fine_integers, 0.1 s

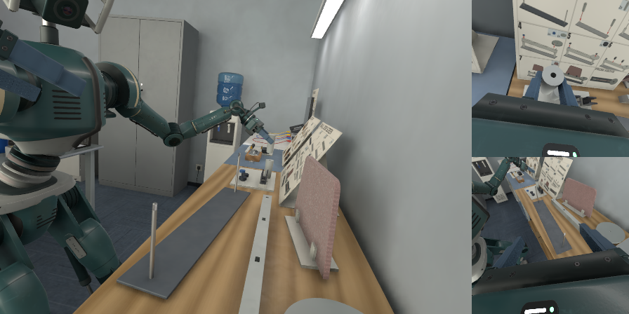R 316 -300 320, 40 80 -44, 92 -37 15, 110. L 570 562 166, 82 -6 -57, -7 -100 0, 32. Base. Camera 615 -601 337, -16 96 -22, 98 19 11
31592,-29951,32020,-18657,-13845,-12890,11000,57022,56227,16601,27539,-989,14414,3206,0,0,0

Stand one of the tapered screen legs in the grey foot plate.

31593,-29958,32026,-18658,-13843,-12891,11000,56224,52574,20696,27082,-1990,14257,2645,3,18,0
